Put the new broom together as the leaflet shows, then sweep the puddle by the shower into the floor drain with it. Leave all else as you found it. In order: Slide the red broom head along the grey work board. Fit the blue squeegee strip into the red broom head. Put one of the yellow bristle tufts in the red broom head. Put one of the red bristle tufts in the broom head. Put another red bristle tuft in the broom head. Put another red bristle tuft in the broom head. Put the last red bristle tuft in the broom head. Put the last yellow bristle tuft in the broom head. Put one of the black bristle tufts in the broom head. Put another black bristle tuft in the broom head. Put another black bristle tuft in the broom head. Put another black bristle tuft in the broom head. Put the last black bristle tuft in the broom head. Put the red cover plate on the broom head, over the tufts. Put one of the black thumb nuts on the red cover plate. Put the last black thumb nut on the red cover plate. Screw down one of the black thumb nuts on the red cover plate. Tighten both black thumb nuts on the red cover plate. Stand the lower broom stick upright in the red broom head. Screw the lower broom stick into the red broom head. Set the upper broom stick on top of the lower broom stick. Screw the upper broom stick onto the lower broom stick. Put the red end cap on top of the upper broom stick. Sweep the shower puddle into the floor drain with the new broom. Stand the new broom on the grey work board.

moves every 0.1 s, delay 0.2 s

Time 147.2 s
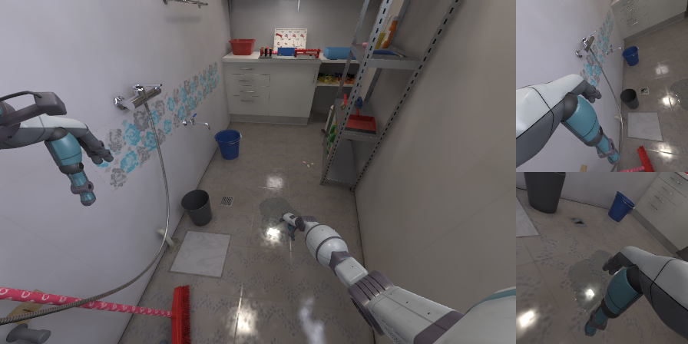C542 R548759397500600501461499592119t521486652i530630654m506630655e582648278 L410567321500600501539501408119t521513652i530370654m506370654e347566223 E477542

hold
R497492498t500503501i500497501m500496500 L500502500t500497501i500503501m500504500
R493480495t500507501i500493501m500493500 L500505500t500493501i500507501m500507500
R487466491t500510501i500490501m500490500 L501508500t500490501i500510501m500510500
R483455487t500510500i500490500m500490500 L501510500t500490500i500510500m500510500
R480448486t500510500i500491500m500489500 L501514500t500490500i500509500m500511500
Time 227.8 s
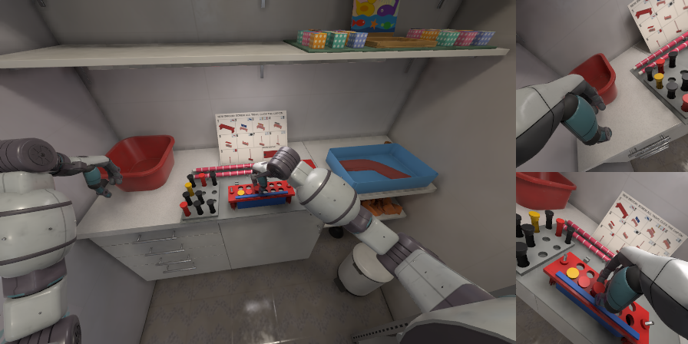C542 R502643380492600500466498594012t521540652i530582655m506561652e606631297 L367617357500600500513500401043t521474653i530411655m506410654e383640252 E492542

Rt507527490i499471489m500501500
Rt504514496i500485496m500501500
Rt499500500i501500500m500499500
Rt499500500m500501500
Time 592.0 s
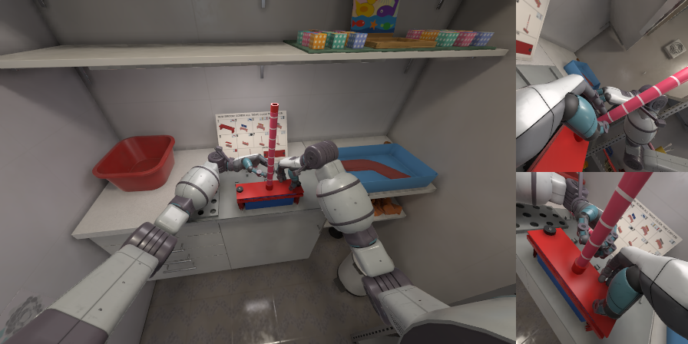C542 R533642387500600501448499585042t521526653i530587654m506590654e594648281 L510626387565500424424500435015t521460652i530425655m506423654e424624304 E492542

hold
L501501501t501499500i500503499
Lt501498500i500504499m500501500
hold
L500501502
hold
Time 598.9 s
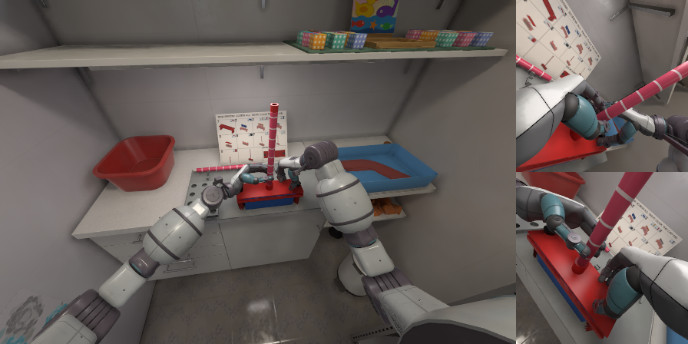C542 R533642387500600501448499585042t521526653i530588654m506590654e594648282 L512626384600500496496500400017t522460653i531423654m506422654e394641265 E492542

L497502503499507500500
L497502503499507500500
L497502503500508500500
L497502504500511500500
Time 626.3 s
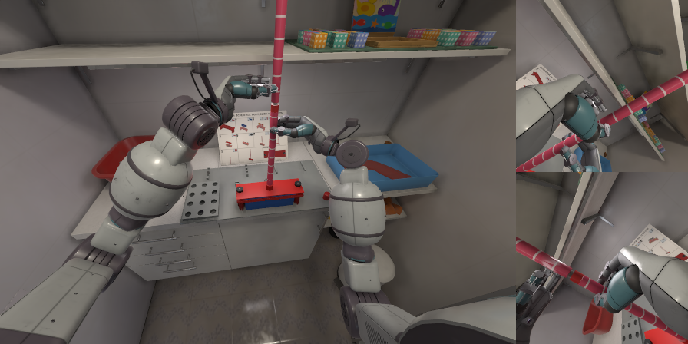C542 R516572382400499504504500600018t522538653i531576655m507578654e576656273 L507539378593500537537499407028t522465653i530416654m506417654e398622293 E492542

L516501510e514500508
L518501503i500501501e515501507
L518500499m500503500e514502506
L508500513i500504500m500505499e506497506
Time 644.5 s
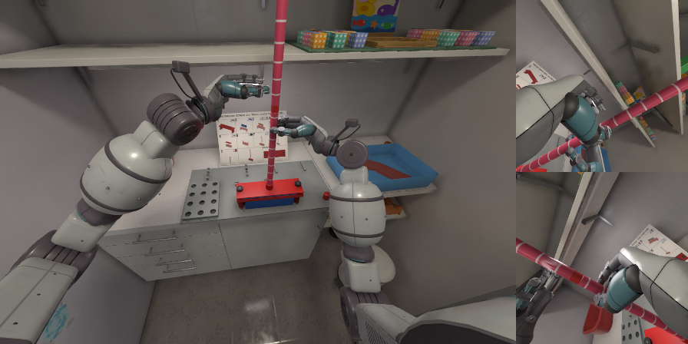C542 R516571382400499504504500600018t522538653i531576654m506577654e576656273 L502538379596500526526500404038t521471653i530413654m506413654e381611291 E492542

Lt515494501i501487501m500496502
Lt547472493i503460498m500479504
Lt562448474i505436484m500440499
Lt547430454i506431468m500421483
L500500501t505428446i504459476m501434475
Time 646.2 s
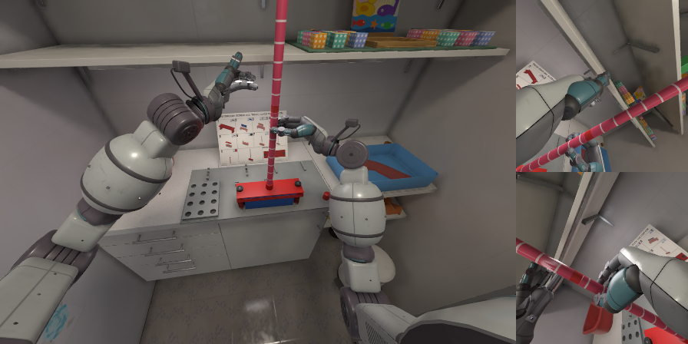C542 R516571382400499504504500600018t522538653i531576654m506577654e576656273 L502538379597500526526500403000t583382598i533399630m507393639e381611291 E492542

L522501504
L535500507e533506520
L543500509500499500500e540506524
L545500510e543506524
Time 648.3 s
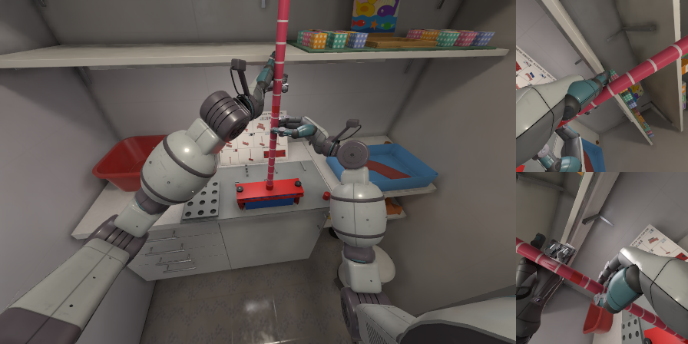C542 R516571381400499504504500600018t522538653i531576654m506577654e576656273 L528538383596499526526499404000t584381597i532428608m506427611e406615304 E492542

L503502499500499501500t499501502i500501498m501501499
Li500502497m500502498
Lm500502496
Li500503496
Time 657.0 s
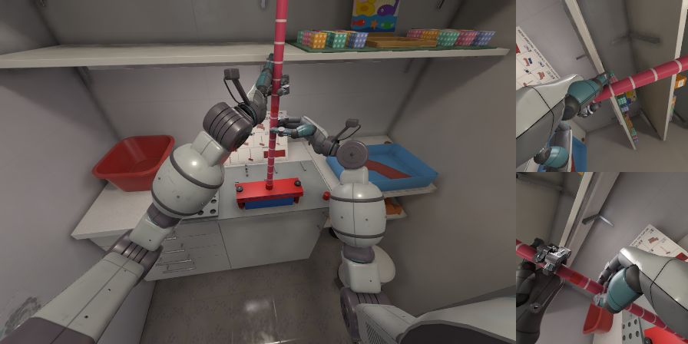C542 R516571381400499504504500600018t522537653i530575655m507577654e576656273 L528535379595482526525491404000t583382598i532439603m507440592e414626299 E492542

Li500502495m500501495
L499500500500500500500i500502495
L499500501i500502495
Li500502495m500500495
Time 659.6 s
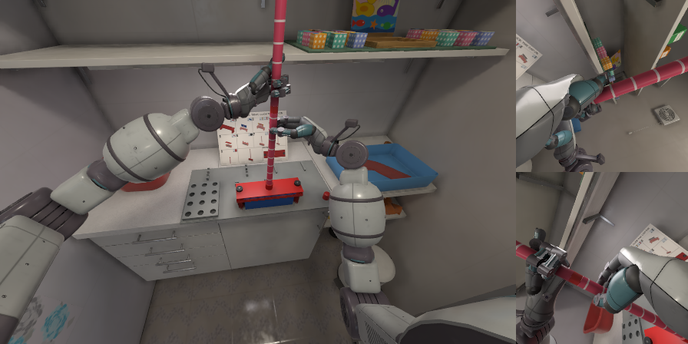C542 R515571381400499504504500600019t522536653i530574655m507576654e575657273 L527535373595482474472493404000t584382598i531450590m507447583e380589304 E492542

L493501497499512499500
Lm500499495
hold
Lm500499495
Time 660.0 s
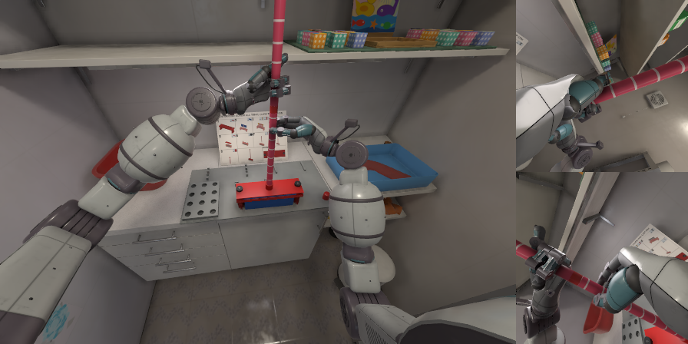C542 R515571381400499504504500600019t523536653i530574655m507576654e575657273 L525535371588482456455493411000t584382598i532451589m507448581e389600304 E492542

L497501499i500501495
Ri499481492m500493497 Lm500499495
R500501501500500500500 Li500501495
Li500500495m500499495
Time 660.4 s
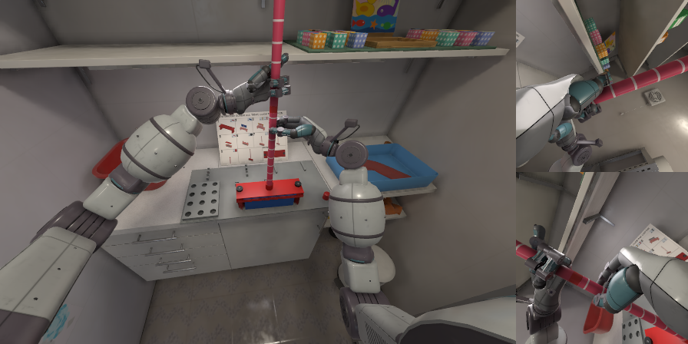C542 R515571381400499504504499600019t523536653i530574654m507576654e575657273 L525535370587482455453493412000t584382598i532451588m507448580e390601305 E492542

Li500500495m500499495
R500501502 Li500500495m500499495
hold
Li500500495m500499495
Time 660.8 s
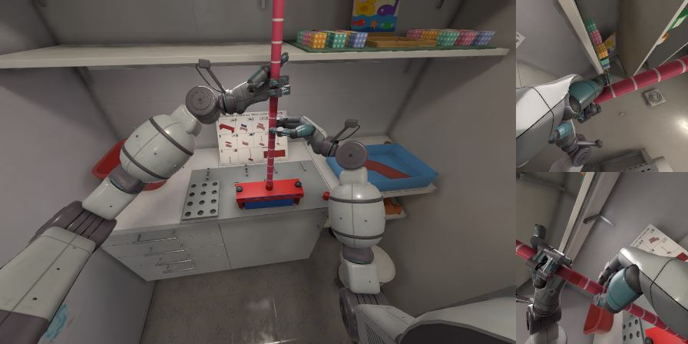C542 R515571380400499504504499600019t522536653i531575654m507576654e575657273 L524535370587481455453493412000t584382598i531452587m507449579e390601304 E492542

Li500500495
R499500500500500500500 Lm500499495
Li500500495
R500500501 Li500500495m500499495
Li500500495
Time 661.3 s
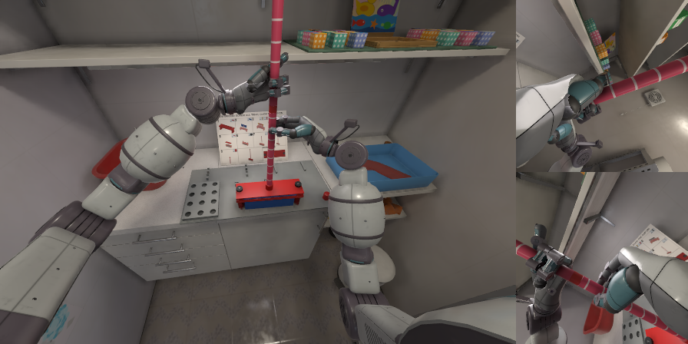C542 R514571380400499505505499600019t522536653i530575654m507576654e575657272 L524535370588481455454493412000t584382598i531453586m507450578e389601304 E492542

R500500500500500500500 L498503500499500501500m500499495
Li500500495
Lm500499495
Li500500495
Rt504535486i499482493m500494497
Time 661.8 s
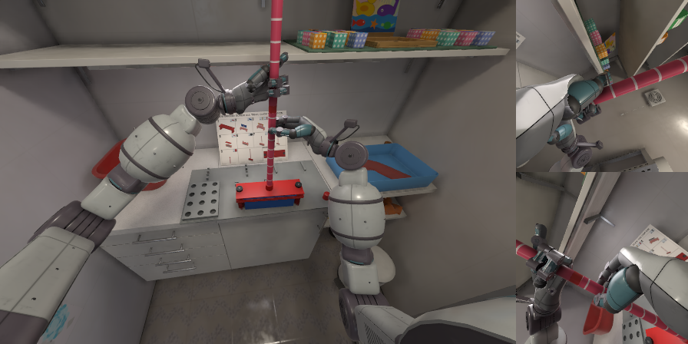C542 R514571380400499505505499600019t522536653i530575654m507576654e575657272 L524535370588482455453493412000t584382598i531454585m507451576e389601304 E492542

Rt501518495i499491497m500497499 L499503501i501500494m500499495
Rt500499500i501500500m500500501 L499503502
Ri500501500m500501500 L500503502
L500503502m500499495
Rt500501500i500501500m500501500 L500502502i500500495
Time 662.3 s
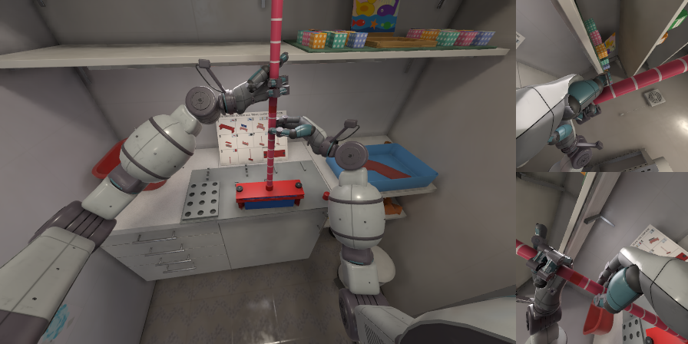C542 R514571380400499505505499600021t522535654i530575654m507577654e575657272 L525535370588481455454493412000t584382598i532454584m507451575e390601304 E492542

Rt500500499i500502500m500502500 L500502503
R508502502499499500500t500497499i500506500m500505500 L500502502i500500495m500499495
R523504505t500494499i500509500m500509500
R538509504499500497500t500491500i500511500m499511500 Li500500494
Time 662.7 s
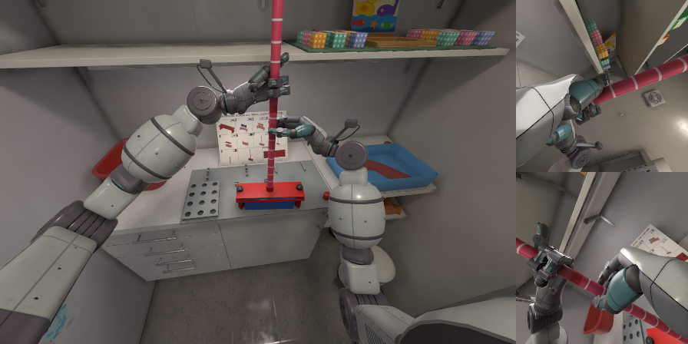C542 R514571380400499505505499600024t522533654i531577655m507578654e575657272 L525535371587480456453492412000t584382597i532455583m507452574e390601305 E492542

R546514499498501493500t500491500i500511500m499512500 Lm500498495
R544520495497503489500i499508500e539494486
R535527493496503485500e537494484
R526532492495504482500e536493483 Lm500498495
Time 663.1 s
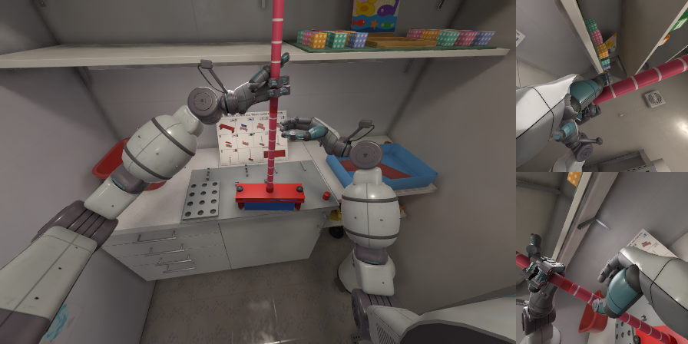C542 R527574381400503505505501600045t521524653i530589655m506590654e585655270 L526535371587480456454492412000t584382597i532455582m507452573e390601305 E492542

R524533492495504481500i500501500e536491483 L497502502i500500495
R524534492495504481500
R524534492495503481500
R524533493495504481500
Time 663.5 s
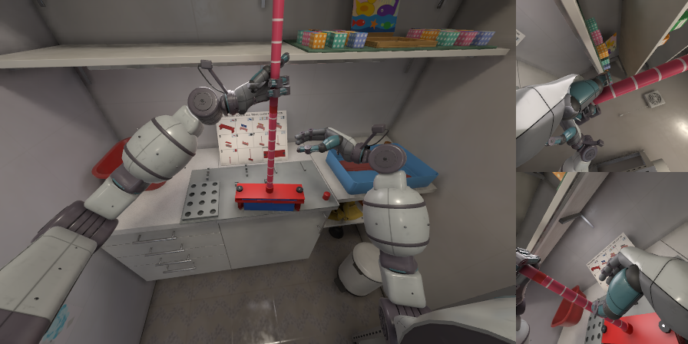C542 R542589377405529510512506599052t521521653i530594655m506594654e603651262 L526535371587479456454492412000t584382597i532456581m508452572e391601305 E492542

R522532495495504481500
R520530497495504481500 Lm500498496
R518528499495503481500
R516526502495504481500
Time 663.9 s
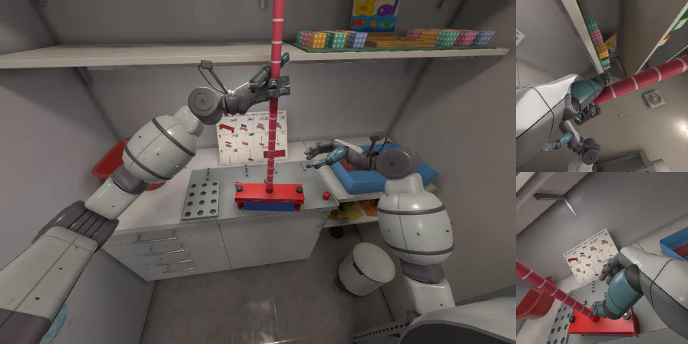C542 R550601375414550512519508598053t521521653i530594655m506594654e612648257 L526535371587479456454492412000t584382597i532456581m508452572e390601305 E492542

R515525504495504481500
R513524506495504481500
R513523507495504481500
R512523507495504481500
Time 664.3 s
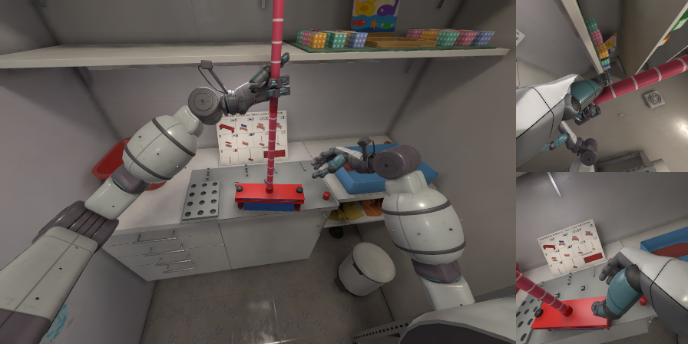C542 R559615375433574512527509596053t521521653i530594655m506594654e624640257 L526535371587479456454492412000t584382597i532456581m508452572e390601305 E492542

R512523507495504481500
R512523507495504481500
R512523507495504481500
R512523506495504481500
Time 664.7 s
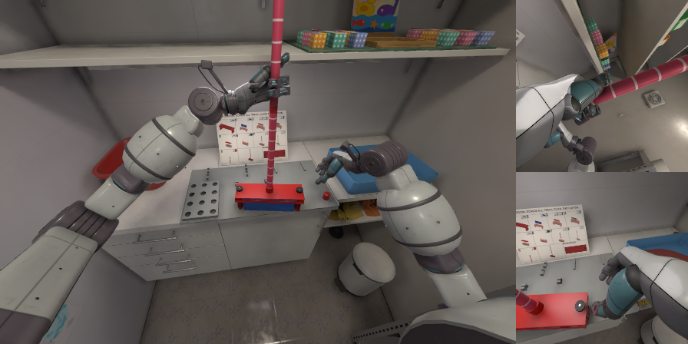C542 R565625378455589509535508593053t521521653i530594655m506594654e629634262 L526535371587479456454492412000t584382597i532456581m508452572e391601305 E492542

R512524507495504481500
R512524507495504482500
R511523507495504482500
R510520506496503484500
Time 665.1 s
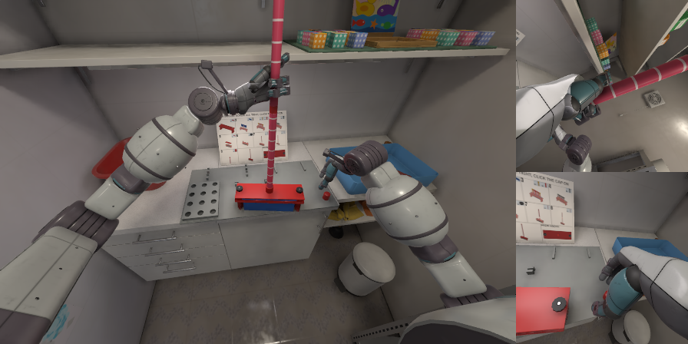C542 R571633380477597505541505591053t521521653i530594655m506594654e631631267 L526535371587479456454492412000t584382597i532456581m508452572e391601305 E492542

R507515505497502488500
R504509503499501493500
R501503501
hold
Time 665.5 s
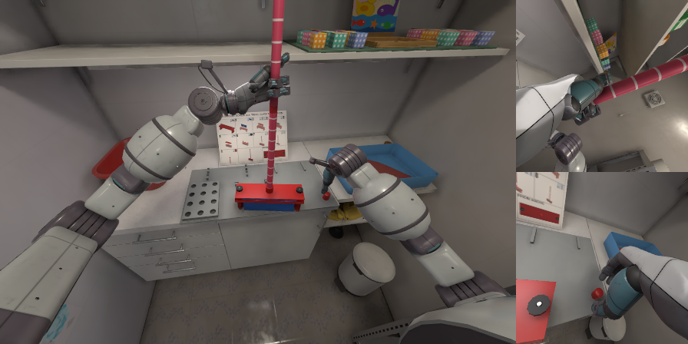C542 R576642382499600500546501589053t521521653i530594655m506594654e630628273 L526535371587479456454492412000t584382597i532456581m508452572e391601305 E492542

hold
hold
Re496503500
Re487513498
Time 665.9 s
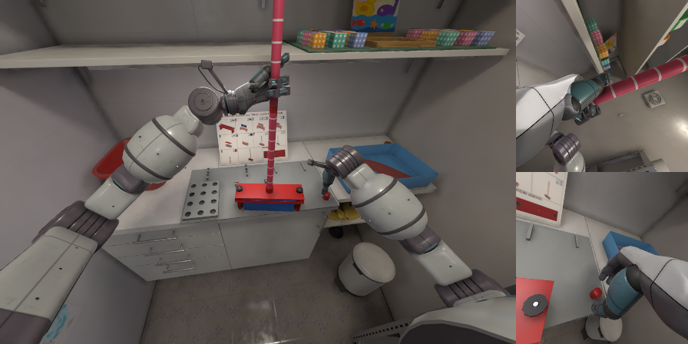C542 R577643382501600500546500589053t521521653i530594655m506594654e630628273 L526535371587479456454492412000t584382597i532456581m508452572e390601305 E492542

Re477521496
Re472525496
Re470524496
Re469524497
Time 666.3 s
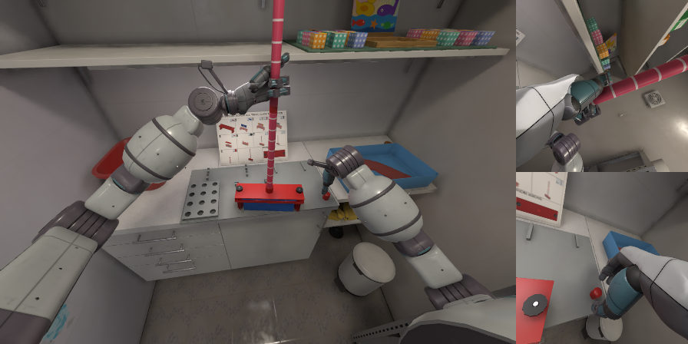C542 R576643382500600500546500589053t521521653i530594655m506594654e626633272 L526535371587479456454492412000t584382597i532456581m508452572e390601305 E492542

R499501501e468523497
Re466522497
Re466520498
Re474513499
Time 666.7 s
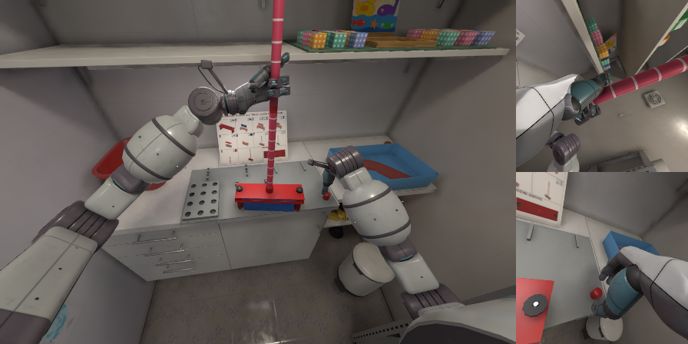C542 R577643382500600500546500589053t521521653i530594655m506594654e610645269 L526535371587479456454492412000t584382597i532456581m508452572e390601305 E492542

hold
hold
hold
R499501500499500500500
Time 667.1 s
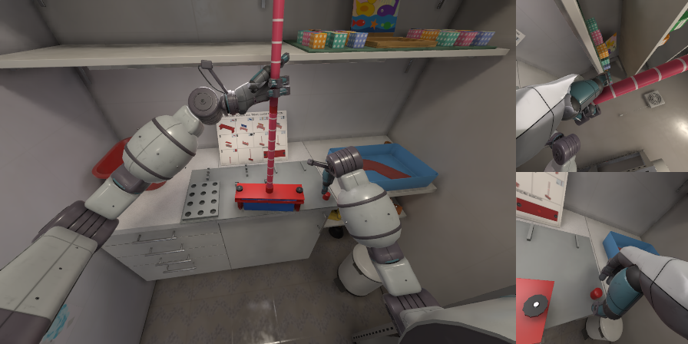C542 R577643383500600500546500589053t521521653i530594655m506594654e604648269 L526535371587479456454492412000t584382597i532456581m508452572e391601305 E492542

R499500500
hold
R504506503 L498501501
R510514506 L498500501
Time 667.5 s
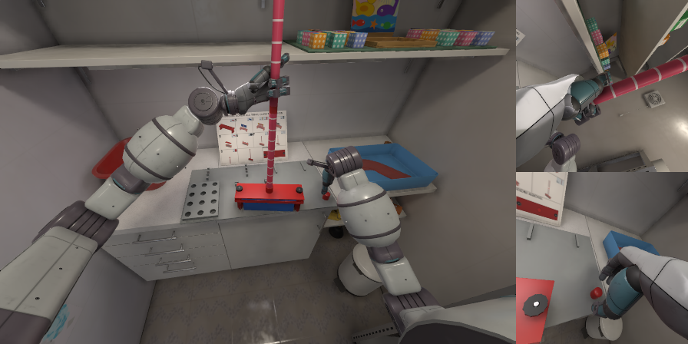C542 R577643383500600499546500589053t521521653i530594655m506594654e604648270 L526535371587479456454492412000t584382597i532456581m508452572e391601305 E492542

R517526510 L498498502
R521534513 L499495502
R517536510 L499493501
R509532505501500500500 L499491499
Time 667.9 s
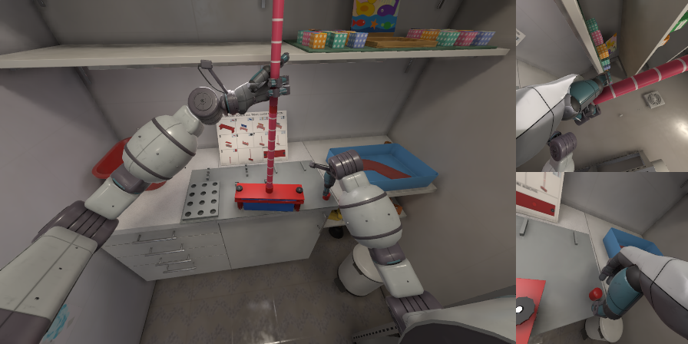C542 R581650385500600499546501589053t521521653i530594655m506594654e605648267 L525535371587479456454491412000t584382597i532456581m508453571e391601305 E492542

R503527500 L500492498
R501524498 L500494498
R500516499 L501495499
L501497500501500503500
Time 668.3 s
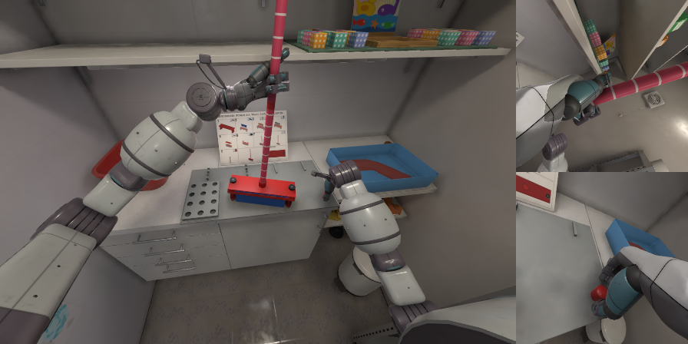C542 R585662387500600499546501589053t521521653i530594655m506594654e605650262 L525532371587480456454492412000t585382598i531457580m508453569e390600305 E492542

hold
L499499500502500503500
hold
hold
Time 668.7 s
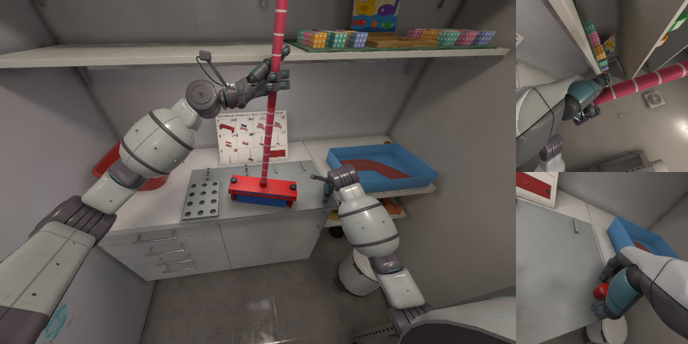C542 R585665387500600500546500589053t521521653i530594655m506594654e604651260 L526531371588481456454492412000t585382598i531457580m508453569e390598306 E492542

hold
R500500498 L501499498
hold
hold
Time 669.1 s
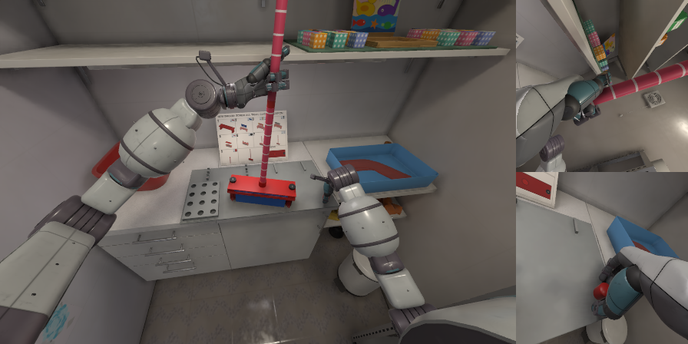C542 R585665387500600500546500589053t521521653i530594655m506594654e604651260 L525531371588481456454492412000t585382598i531457580m508453569e390598306 E492542

L500499499502500503500
hold
hold
hold
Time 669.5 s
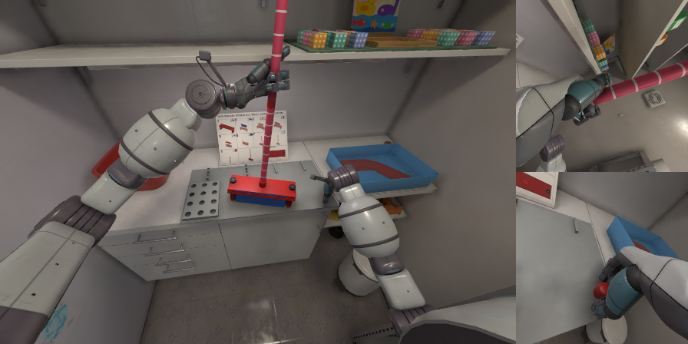C542 R585665387500600500546500589053t521521653i530594655m506594654e605651260 L525532371588482456454492412000t585382598i531457580m508453569e390598306 E492542

hold
hold
hold
hold
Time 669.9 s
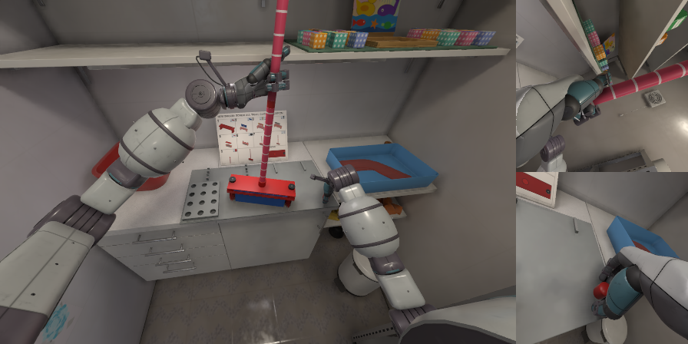C542 R585665387500600500546500589053t521521653i530594655m506594654e605651260 L525532371588482456454492412000t585382598i531457580m508453569e390598306 E492542

Rt500503500i500497500m500498500 L501498503501497501500
Rt500507500i500494500m500494500 L501498506500494500500
Rt500509500i500491500m500491500 L502499507500492500500
Rt500511500i500490500m500490500 L502498507500491500500
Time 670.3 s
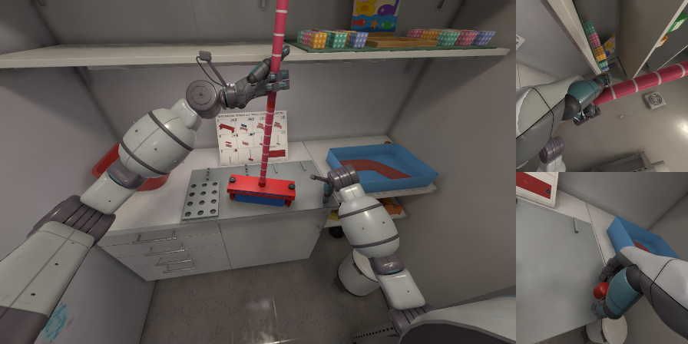C542 R585665387500600500546500589050t521523653i530593655m506593654e605651260 L526531372589481458456492411000t585382598i531457580m508453569e390598306 E492542

Rt500509500i500495500m500494500 L502498509500490500500e487483500
Rt500502500i500495500m500496500 L501498508501491499500e486481500
Rt500502500i500496500m500496500 L501503505501493500500e488485499
Rt500503499i500497499m500499500 L501507503501496501500e491490499
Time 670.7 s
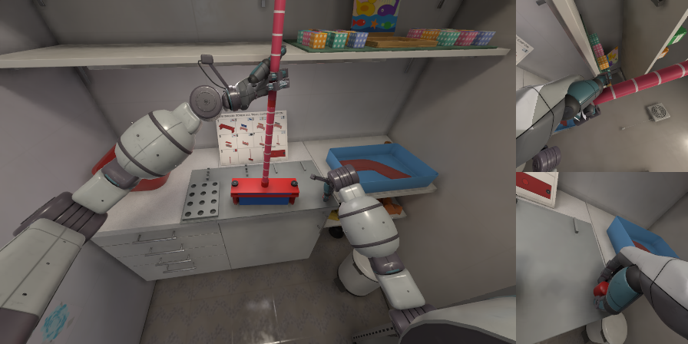C542 R585665387500600500546500589028t522534653i530583655m506583654e605651260 L527531376592477470467492406000t585382598i531457580m508453569e386594306 E492542

Rt501512497i500494498m500498499 L501509501e495497498
L500507501e497500499
Ri500493498m500498499 L500503500500500502500e497498499
Rt502510498i500491498m500497499 Le497496500
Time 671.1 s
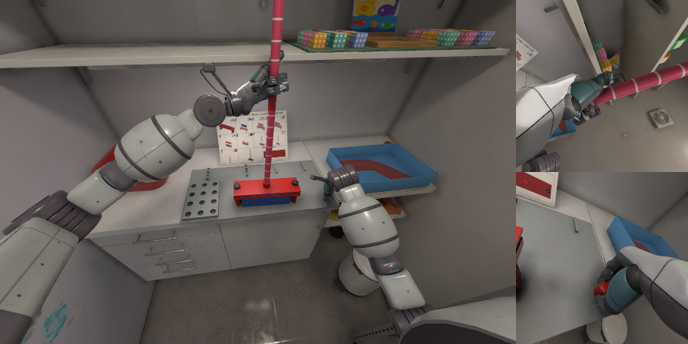C542 R585665387500600500546500589024t521536652i530581654m506580654e605651260 L527534377593476474471493404000t585382598i531457580m508453569e384592305 E492542

Rt502512497i500490497 Le497496500
Rt502513497i499489497m500497499 Le498498500
Le498498500
Ri499490497 L502501500500500501500e498498500
